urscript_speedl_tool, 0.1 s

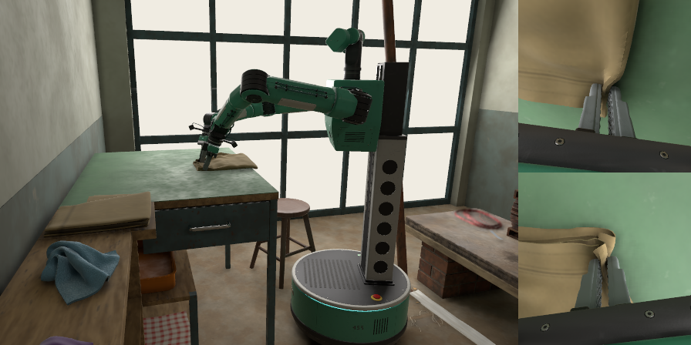R -281 407 1839, -24 93 -28, -49 13 86, 8. L -241 406 1692, -36 93 8, 13 13 -98, 9. Base. Camera 1225, 0 25 97, 100 -1 0

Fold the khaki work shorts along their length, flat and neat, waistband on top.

speedl(in_tool([0.003, 0.000, -0.004, 0.00, 0.00, 0.00]), a=5) # right
rq_move(236) # right
speedl(in_tool([-0.005, 0.000, -0.009, 0.00, 0.00, 0.00]), a=5) # left
rq_move(245) # left
set_base([0.000, 0.000, 0.00])
